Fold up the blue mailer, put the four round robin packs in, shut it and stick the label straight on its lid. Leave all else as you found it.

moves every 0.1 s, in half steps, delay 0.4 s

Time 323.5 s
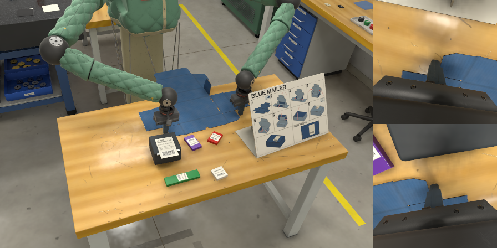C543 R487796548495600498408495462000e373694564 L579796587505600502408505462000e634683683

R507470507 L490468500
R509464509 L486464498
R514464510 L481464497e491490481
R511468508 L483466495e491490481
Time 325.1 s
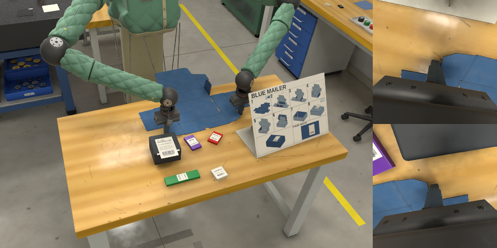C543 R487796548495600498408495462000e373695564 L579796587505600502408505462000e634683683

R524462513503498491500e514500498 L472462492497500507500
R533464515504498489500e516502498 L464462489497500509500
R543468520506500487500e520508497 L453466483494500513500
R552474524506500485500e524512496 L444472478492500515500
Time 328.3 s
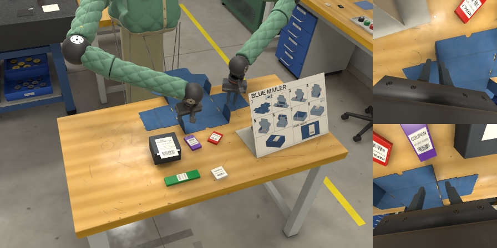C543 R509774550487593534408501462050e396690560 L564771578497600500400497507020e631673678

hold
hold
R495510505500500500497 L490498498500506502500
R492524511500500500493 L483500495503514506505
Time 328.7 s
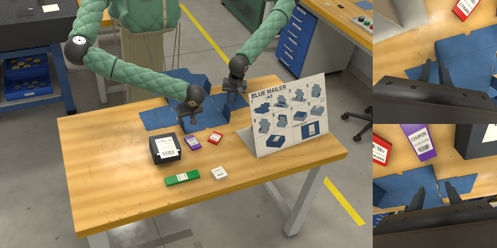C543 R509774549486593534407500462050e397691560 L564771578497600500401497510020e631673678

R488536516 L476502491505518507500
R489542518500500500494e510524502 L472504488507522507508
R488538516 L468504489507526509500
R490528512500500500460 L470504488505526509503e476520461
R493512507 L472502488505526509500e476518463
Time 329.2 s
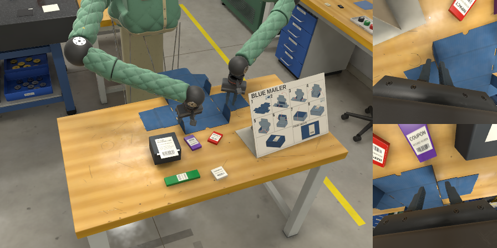C543 R508778551486593534408500462043e396694561 L562771577494600502402494517023e630674676

R497502505 L470502488507526509500e471518456
L472504492507524509500
R499500504498500498500 L476502491505524509505
R497496509487500494500 L479500493505526509500
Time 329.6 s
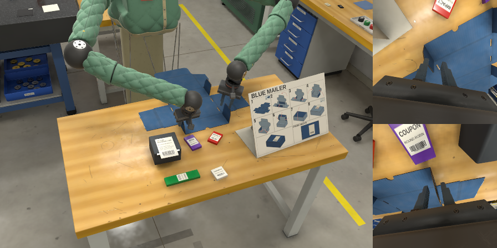C543 R507785554485593535408500462002e396695561 L555773573488599509408485536031e627677670

R494490513474500488500 L483502495507526507503
R493488517465500485500 L483500496507526507500
R491488518465500485500 L486500498505524509500
R493490519466500487500 L490500500505524509500
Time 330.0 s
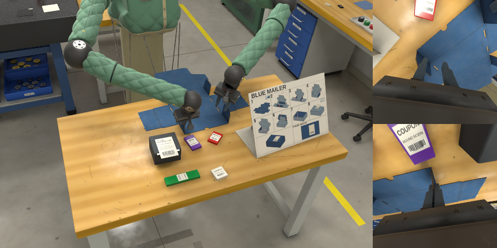C543 R506785554486593533407500462002e394694561 L551774572484597516416478550036e623680664

R493492519466500487500 L492500499507524509505
R493492519466498487500e480488501 L492500499507526509500e475514469
R491494518465498485500e478488501 L492500501507526509500
R491496520465500485500 L492498501507526509500
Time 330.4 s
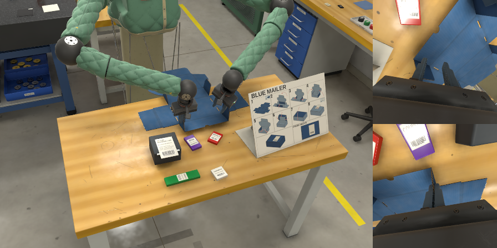C543 R505782557497600507407500463002e385690561 L548775571481595525431469565039e620683661

R491498520466500487500 L492498501505524507505
R491500520466500487500 L494500501505524507500
R491502522466500487500 L496498503507524509500
R491506522468500487500 L496498503505522507500
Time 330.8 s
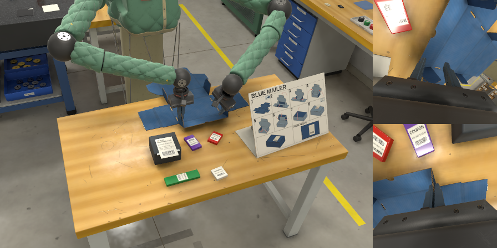C543 R504781560506599485407500462002e380686561 L546775570480592533445461574044e617685656

R491508522468498487500e501528504 L496500503503516506500
R493510521468498489500e502528502 L495512509502508502500
R493510519472500490500e507532503 L494524515502502500494
R496510513485500494500 L491540522
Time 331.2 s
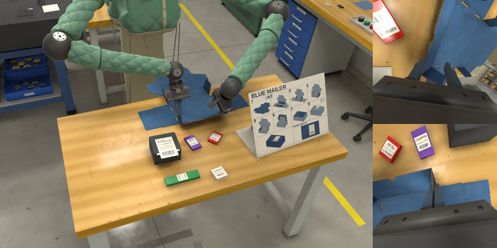C543 R502780565518589457407500463002e376689562 L545775570481589542463454581049e614687653

R499510506496500499500 L492548526500500500491e491530495
L491542524e494526499
L493530517e494524499
L496516513e493518497
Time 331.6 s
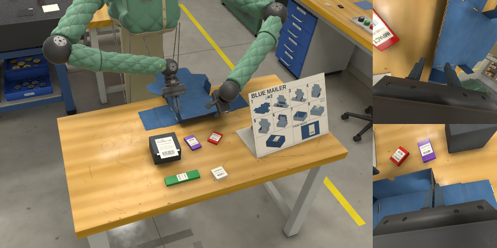C543 R500780568525577441407500462002e375694563 L544779572482588544466453582048e613690653

Le493510495
hold
L500498500500500500460
hold
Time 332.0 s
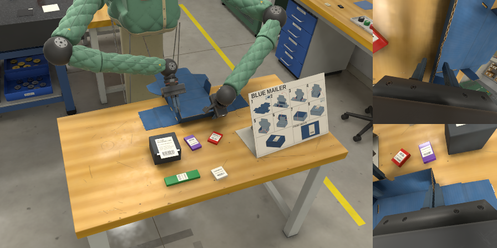C543 R500780568525576439407500462002e376694563 L542788576482588544467453582040e613694654

hold
hold
R500508500
hold
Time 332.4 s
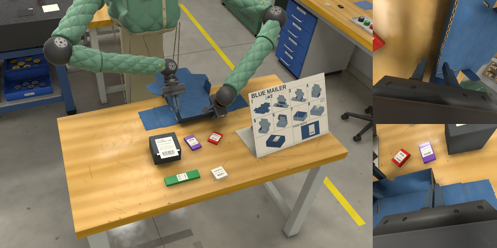C543 R500780568525576439407500462002e376694563 L542788576482588544467453582027e613694654

hold
hold
hold
hold
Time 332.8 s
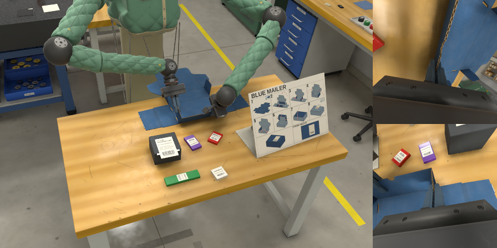C543 R500780568525575439407500462002e376694563 L542788577482588545467452581003e613694654

R500508500502498502538 L499496504483500495500
L497494509470500488500
R499500504 L496494511463500485500e521478521
R497490509 L496496511463502485500e519476519
R493474517 L496496511468500487500e515484516
R487464522504500501500 L496498511470500486500e512488514
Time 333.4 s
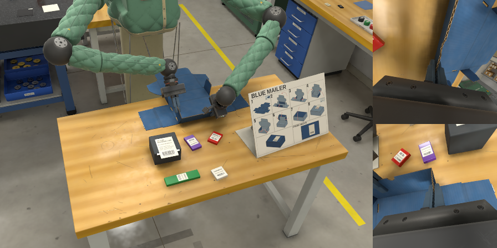C543 R500780569526575439408500462002e375694563 L542788577483590540466457583003e616692656

R485460519507500503500 L496498513470500486500
R485458508509502505503 L496496511470502486500
R487466494513500506500 L497478509468502487500
R489472479515500506505e482468501 L497458507465500485500
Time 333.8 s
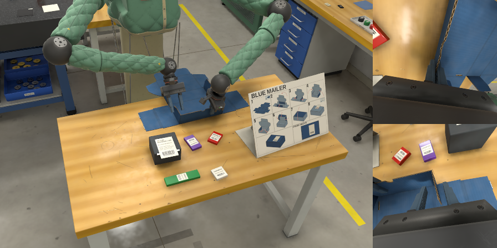C543 R499778571525576440408500461040e374692563 L541787579493598516462482591003e621686662

R488478474515500506500e482468501 L498448500463500485500
R490480471515500506500 L501448496463500483500
R490484471517500505500 L504452489463500483500
R491484469517500507504 L508456485463500483500e503488504
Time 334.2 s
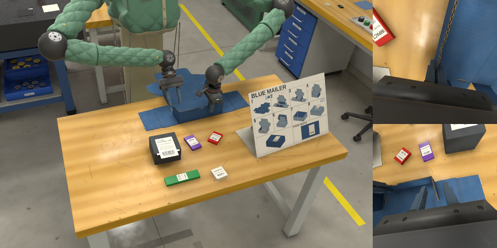C543 R496770570522583448408500462045e370686563 L541783581504599489462511592003e625682667

R487486466515502508500 L507458483461502486500
R486488464513502508500e500480500 L507456481459506486500
R484490462514502510500e504484499 L511454480455506487500
R484492460514504512500e508492499 L511458482453506485500
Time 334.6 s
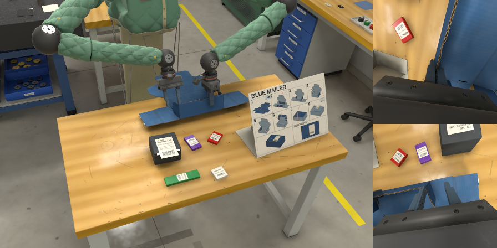C543 R495765564519589459408501461050e366680564 L542773579516593466464538585003e626678669

R482498462514504512500e510496497 L514466486453506483500
R486492464514504510505 L512464484453504481500
R490482471515502508500 L506474487457502482500
R490480471515502508507 L505478491457502482500
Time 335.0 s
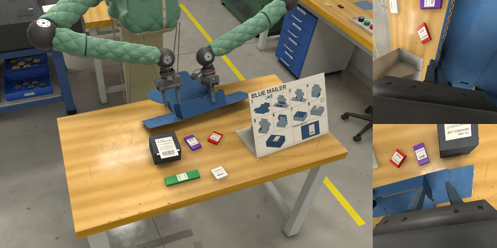C543 R493761559516594469408502460050e363676564 L542766575523582448468557576006e627677670

R490480471515500508500 L502480498459500482500
R492480471515500508500 L501486504461500482500
R492480471515500506500 L498490510461500482500e491542491
R490480471515500506503 L495496519461500484500e488542490
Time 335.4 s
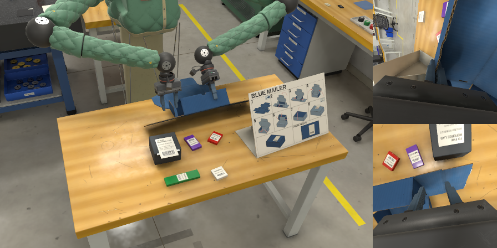C543 R491760551509597479408501462056e363673565 L544760571530561426477580556003e628682673

R490480473515500506500 L490500528461498484500e486546486
R492482473513500506500 L487504536463498483500e484550486
R495486479511500504500 L483510545463500483500e482554487
R496492488507500503500 L485516545465500485500e486566498
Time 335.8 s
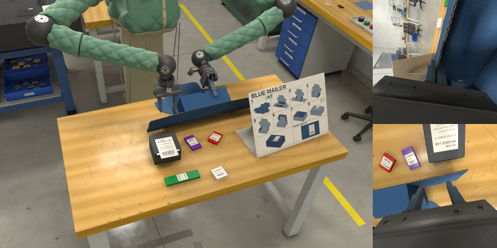C543 R488756543504600492408501462059e364672564 L544757573535531412488595528003e628690673

R498512498 L489514532478498491500e490556503
R497534507500500502500 Le494530503
R496554511
R496564511e519534495
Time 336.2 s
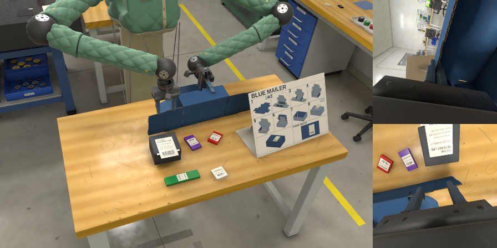C543 R487753538501600501408501462059e365671564 L540758581537501407500600501003e625701672

R495560509e517528495 L502506502502500500500
R497544507 Le498502498
R499520506e510524498
R501502504e508518499 L502506500
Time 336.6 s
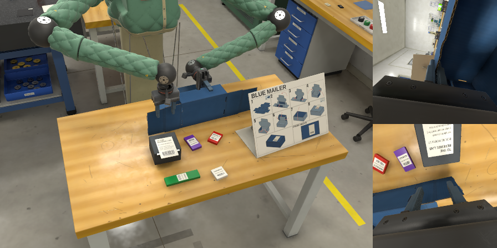C543 R486762540500600501408500462059e366676564 L540758583538497407501600497003e625704672

Re510512497
hold
hold
hold
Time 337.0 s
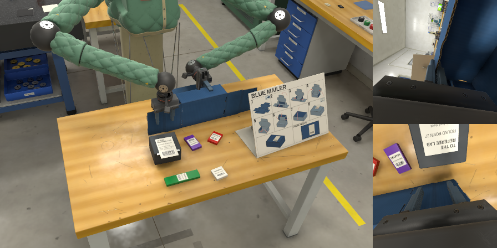C543 R486770541500600501408500462059e367679564 L540758583537497407501600497003e624703672

hold
R500500502
hold
hold
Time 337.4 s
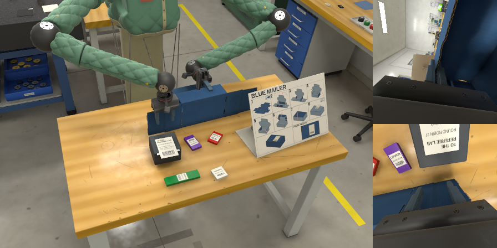C543 R486770541500600501408500462059e367679564 L540758583537497407501600497003e625704672

hold
R480496527489500496500e479496507
R461496552478500491500e448492514
R462496569470500488500e444496517 Le498508500
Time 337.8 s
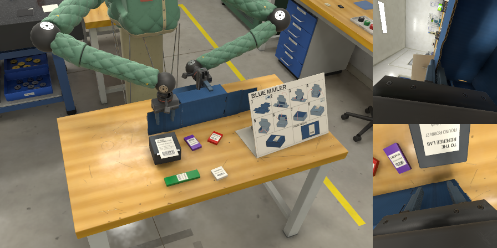C543 R486771541500600501408500462059e367679563 L540758583537497407501600497003e625704672

R481500574468500487500e463510512 Le498508500
R507496572465500485500
R524502567466498487500
R535502555464498487500
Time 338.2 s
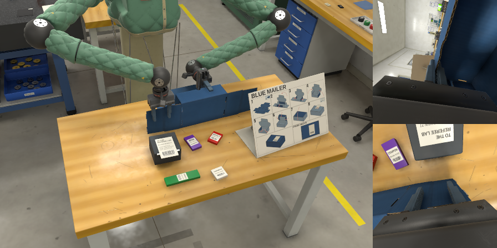C543 R480771549505599487407500462058e357677566 L539758583536497407501600497003e625704673

R536498547464500487500
R520498564464500487500e529534492
R498500581464498487500e520540497
R491500584464498487500e518546497
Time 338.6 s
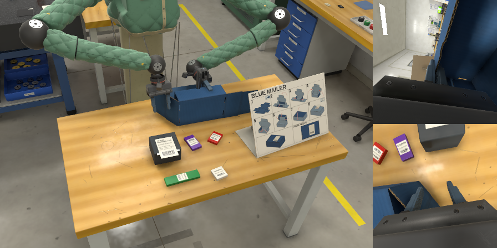C543 R483770562516592463407501462058e356680567 L539758583535496407501600497003e625704673

R496504580464500487500e534556495
R515506558464500487500e553554490
R532512540465500485500e568558492
R548516521468500487500e575554491
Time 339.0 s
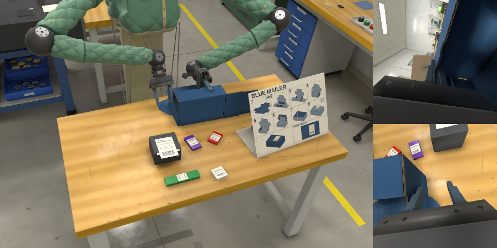C543 R484771579525575439408500462059e360688566 L539758583536497407501600497003e625704673

R555518506470498488500e574548493
R554520486479498493500e562534497
R552522472485500496500e552522496
R541520463e532510497
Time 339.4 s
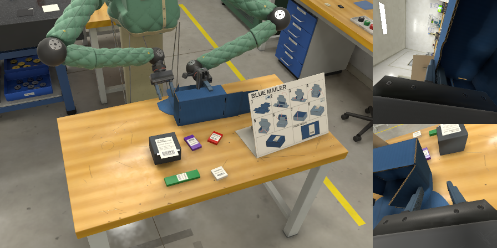C543 R491773586532554422407501462058e373700565 L539758583536497407501600497003e625704673

R530516459e514502498
R523512454500500500500e506494497
R521508450500500500481e504492497
R513506452e498492498
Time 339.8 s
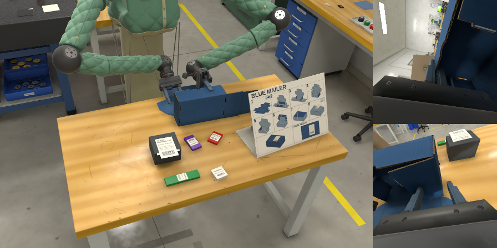C543 R501778580534546418408500462059e383705564 L540758583538497408501600497003e624704672

R505506455500500500461e494496501
R502504463e492492499
R505504469500498498490
R500500474500500500490
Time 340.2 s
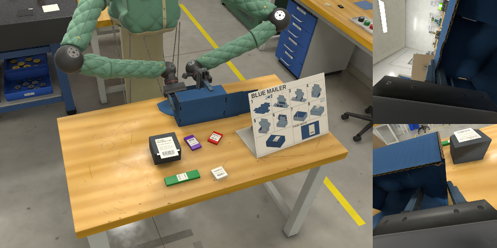C543 R504780572533546418407500462043e384704564 L541758583539497408501600497003e624704672

R497498480500500500484
R496498486
hold
hold
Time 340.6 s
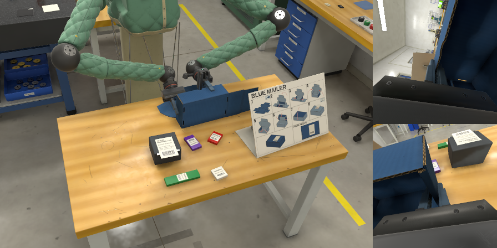C543 R503781566534546418408500462013e381703564 L541758583540497408501600498003e625704673

R497498494
R496498499
R493498505
hold
R497498505
hold
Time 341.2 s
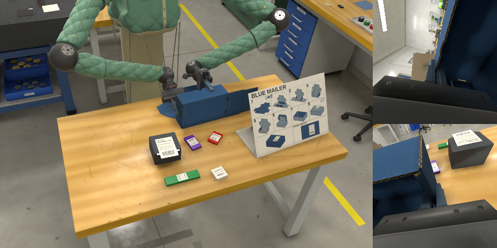C543 R502781565535546418408500460008e379702564 L541758582539497408501600497003e624704672

hold
L496506503504502499528
hold
hold
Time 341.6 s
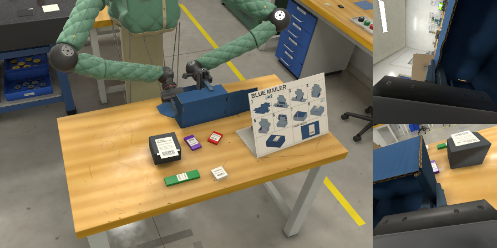C543 R502781566535545418408500461008e379703564 L540758583538497408501600497003e625704672

L498500502
L497500509
L487500532
L478498558500500502500e506540529
L483488571505504509500e520534554
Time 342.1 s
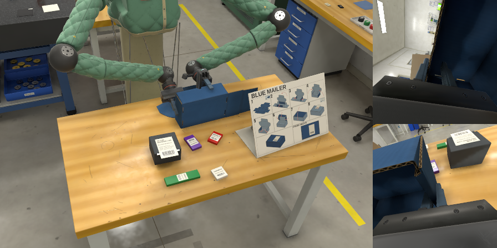C543 R502781566534546418408500461008e379703564 L540759583538498407501600498031e625704672

L498476569513506516500e536498563
L515466548516510524500
L526464526518512528500
L534468513521508529500
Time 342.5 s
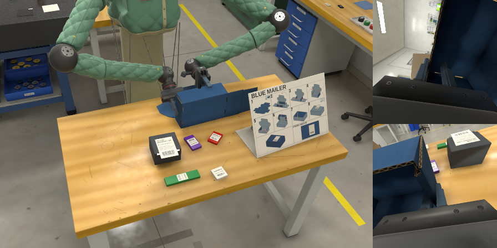C543 R502781566535546418408501461008e379703564 L537759591537500407499600499031e627709679

L537472504523504529504
L538480494525498529500e526446549
L539486488528494526507e519444533
L540492482528492524500
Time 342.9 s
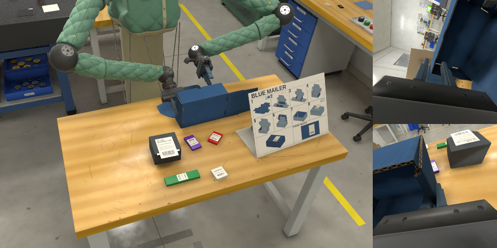C543 R502781566534546418408500462008e379703564 L542752600528521406479597515031e637700695

L541496480528490522503
L539498480528488522500
L539496480528486522503
L538498482528484522500
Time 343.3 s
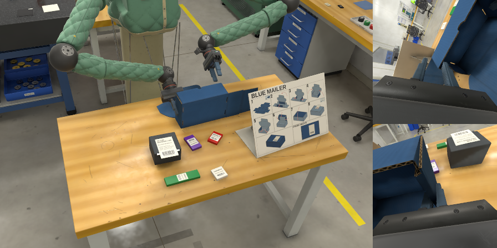C543 R502781566534546418408500462008e379703564 L550749598525541412462587530038e641689705

L536498482526482522500e499470492
R498498500500500500500 L532498485523480521500
L528498486521478519504
L526502488519474519500
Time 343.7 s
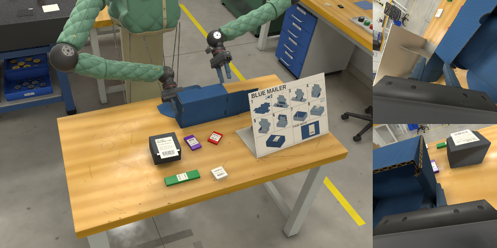C543 R502781566534546418408500462008e379703564 L559749593524562425444572541044e643682708

L525500490517472520500
L523500490517472518500
L521500493517472516503
L519500493515470516500e492494473
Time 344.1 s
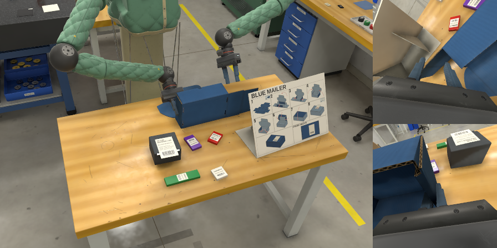C543 R502781566534547418408500462008e379703564 L567750590523577440427554542048e643678707

L519500493515468516500
L517500493515468516500
L517502493515468516504
L517502493513470516500
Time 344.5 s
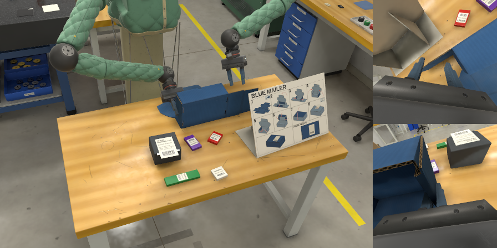C543 R502781566534547418408500462008e379703564 L572750588523587456413539530051e642677703

L517500493515470516500
L517498493515468516500
L517498491515468516503
Re504502499 L515500494515470516500e492504477
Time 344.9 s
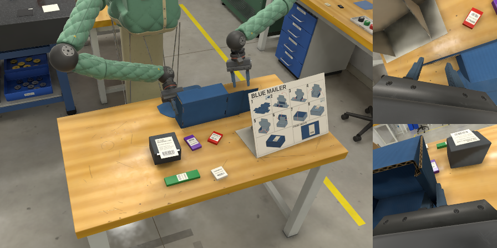C543 R502781566534547418408500462008e379703564 L577751586520594472403523510055e641677700

L515500492515470516500e492502477
Re510498498 L515498492513470516500
L515498492513470516500
L513496494512474512500
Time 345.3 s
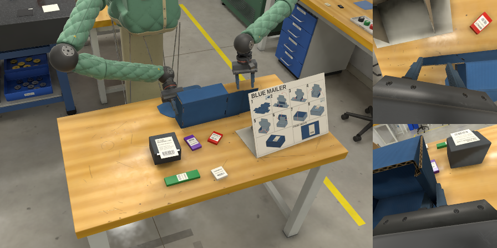C543 R502781566534547418408500462008e379703564 L581752584513598487401511488058e640678698

L510498497510480511503
R496496503 L504498497505488505500
L500498500502494502500
hold
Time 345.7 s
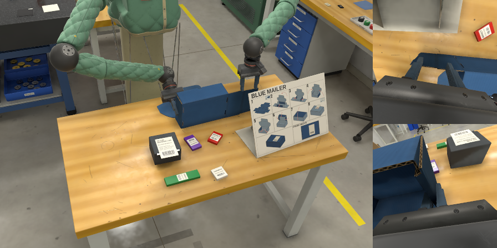C543 R502781566534547418408500462008e379702564 L584752582504600497405503470058e639678695

hold
L498496500500500500500
hold
R498498500
